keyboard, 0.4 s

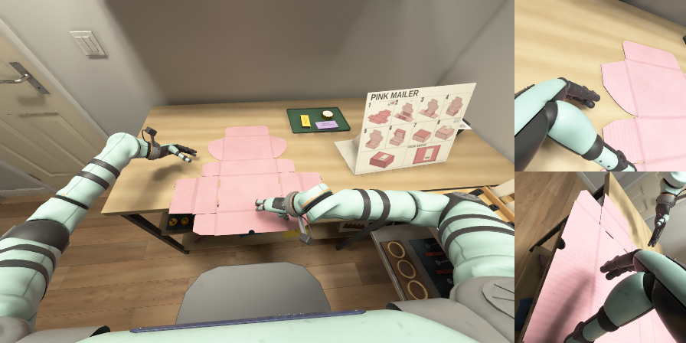R 52 527 221, 3 99 15, -94 -2 35, 81, tips 13 -11 103, 18 89 104, 3 89 106. L -249 496 436, 89 45 -13, 14 -51 -85, 81, tips 13 11 103, 18 -90 104, 4 -90 105. Base. Head -4 49. Camera 565, 0 81 59, 100 -1 0

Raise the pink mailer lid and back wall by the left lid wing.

R> a5 f27 s6 i1 q3 L> f4 w32 k4 q7 l18
